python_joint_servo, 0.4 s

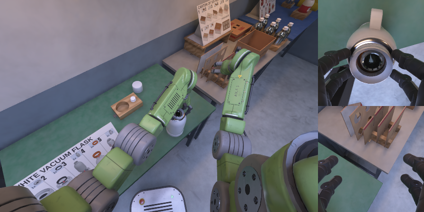R joints 24 -4 69 56 152 93 -118, 639 -443 329, 62 -27 -73, -40 -92 0, 100, tips 19 -58 146, 18 58 147, -18 58 146, -18 -58 146. L joints -42 24 51 24 137 123 -78, 492 -167 196, 0 0 -100, 24 -97 0, 61, tips 19 38 146, 18 -39 146, -18 -39 146, -18 39 146. Torso joints 831. Base. Camera 106 -12 846, 56 -8 -82, -14 -99 0
right.servo_j([0.413, -0.073, 1.211, 0.969, 2.656, 1.622, -2.059])
right.gripper.move(0.100)
right.move_thumb(0.019, -0.058, 0.146)
right.move_index(0.018, 0.058, 0.147)
right.move_middle(-0.018, 0.058, 0.146)
right.move_ring(-0.018, -0.058, 0.146)
left.servo_j([-0.726, 0.425, 0.888, 0.419, 2.393, 2.153, -1.355])
left.gripper.move(0.061)
left.move_thumb(0.019, 0.038, 0.146)
left.move_index(0.018, -0.039, 0.146)
left.move_middle(-0.018, -0.039, 0.146)
left.move_ring(-0.018, 0.039, 0.146)
torso.move(0.831)
base.move(0.000, 0.000, 0.000)

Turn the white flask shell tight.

right.servo_j([0.413, -0.071, 1.209, 0.967, 2.656, 1.621, -2.059])
right.move_index(0.018, 0.057, 0.146)
left.servo_j([-0.725, 0.432, 0.871, 0.420, 2.402, 2.139, -1.348])
left.gripper.move(0.037)
left.move_thumb(0.019, 0.008, 0.137)
left.move_index(0.018, 0.003, 0.132)
left.move_middle(-0.018, 0.004, 0.131)
left.move_ring(-0.018, -0.003, 0.132)
